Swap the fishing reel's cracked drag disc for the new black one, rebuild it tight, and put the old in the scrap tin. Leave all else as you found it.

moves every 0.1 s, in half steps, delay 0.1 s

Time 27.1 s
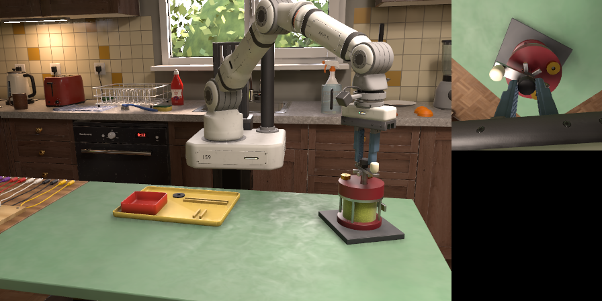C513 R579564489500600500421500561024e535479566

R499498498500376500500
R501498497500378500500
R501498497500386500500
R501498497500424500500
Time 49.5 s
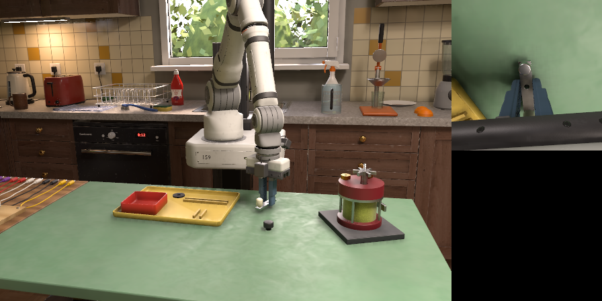C513 R526605527500600500581500442016e515466570

hold
hold
R500504500500500500511
hold
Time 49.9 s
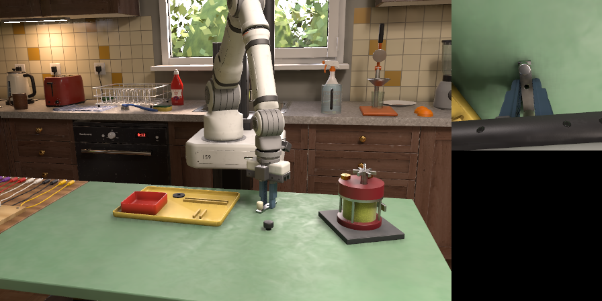C513 R526606527500600500581500442016e515466570

hold
hold
hold
hold
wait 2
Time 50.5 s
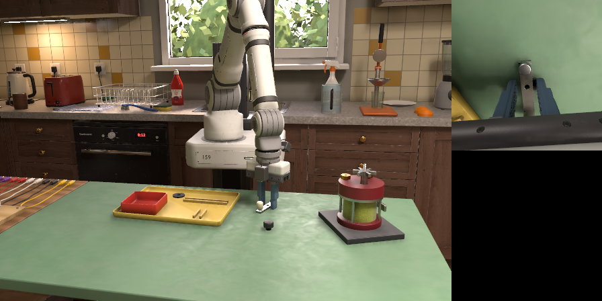C513 R526606527500600500581500442026e515466570

R500470500
R503438498500500500534
R515410490500512500500
R532404480500524500500
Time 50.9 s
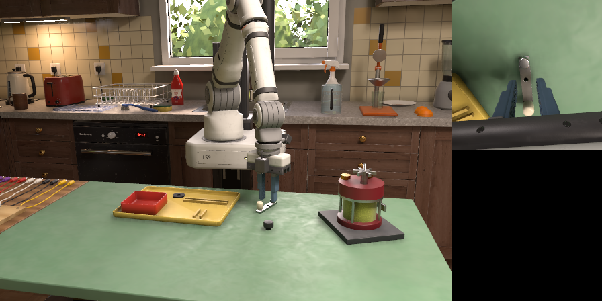C513 R527596526500600500580500440028e513460576

R552406459500532500500
R569412449500534500500
R583420440500536500500
R589426436500536500500
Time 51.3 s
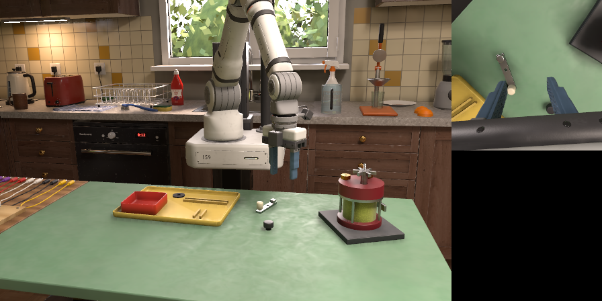C513 R540577517500600499563500423060e516457582

R591432435500536500500
R592438432500536500500
R595446430500536500500
R598454427500536500500
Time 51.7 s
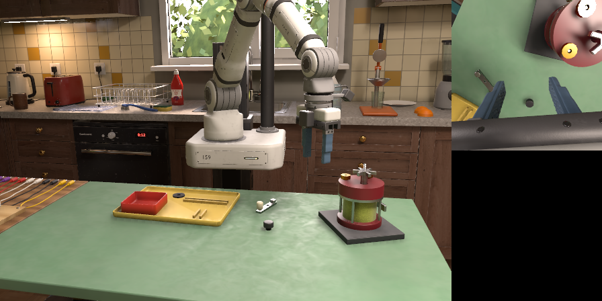C513 R559564503500600500542500409060e524463577

R598466430499536498500
R591478435499532498500
R567500452499524498500
R540516470499516498500
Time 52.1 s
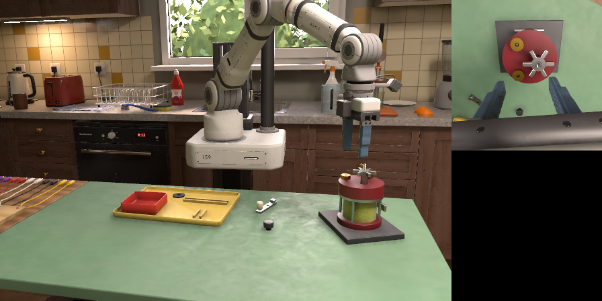C513 R577560490500600500521500402060e534475568

R516516488499508498500
hold
hold
R498498501500500500500
hold
